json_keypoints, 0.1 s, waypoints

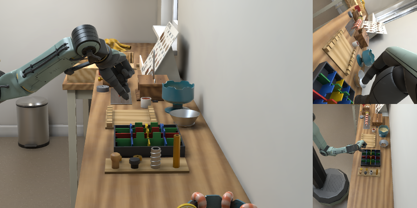R 544 76 185, 49 16 -86, 1 98 19, 15, tips 20 32 148, 20 80 150, 8 52 89, -13 48 79. Camera 660 -1510 591, -1 96 -27, 100 2 2
{"arm": {"points": [484.9, 57.1, 287.3, 544.0, 58.8, 181.4, 544.2, 93.6, 188.0], "thumb": [19.6, 31.7, 148.4], "index": [20.2, 80.2, 150.1], "middle": [7.9, 52.4, 89.5], "ring": [-13.5, 48.3, 79.4]}}

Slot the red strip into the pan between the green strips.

{"arm": {"points": [469.2, 54.0, 291.2, 527.6, 56.9, 185.0, 527.7, 91.7, 191.9], "thumb": [19.7, 31.5, 148.4], "index": [20.1, 80.5, 149.8], "middle": [7.5, 52.5, 88.6], "ring": [-13.5, 48.3, 78.7]}}
